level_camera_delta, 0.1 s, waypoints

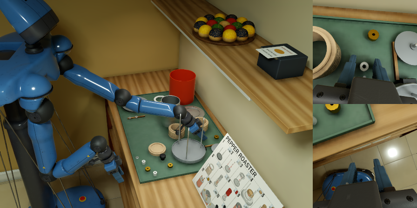R -162 1134 1084, 38 92 1, 10 -4 -99, 38. L 276 1126 1396, 64 76 8, 13 0 -99, 38. Base. Camera 1156, 1 55 84, 100 -1 0

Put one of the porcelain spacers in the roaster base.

R500500500500501501500 L500500500499501501474 B500500500
